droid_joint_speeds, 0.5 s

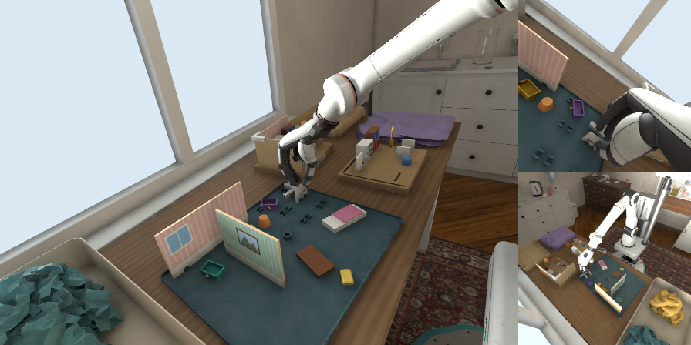R joints 9 10 115 2 22 -17, 647 -57 74, -1 0 -100, 100 -7 -1, 18, tips 21 47 177, 34 86 178, 9 86 178, -14 57 94, -31 56 84. Torso joints 357. Base. Camera 267 529 486, 60 -65 -47, -78 -61 -14

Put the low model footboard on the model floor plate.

[0.00, 0.05, 0.04, 0.08, -0.11, -0.01, 0.87, 0.000, 0.000, 0.000, 0.000, 0.000, 0.000, 0.000, 0.000, 0.000, 0.000, 0.000, 0.000, 0.000, 0.000, 0.000, 0.000, 0.000, 0.000, 0.000]
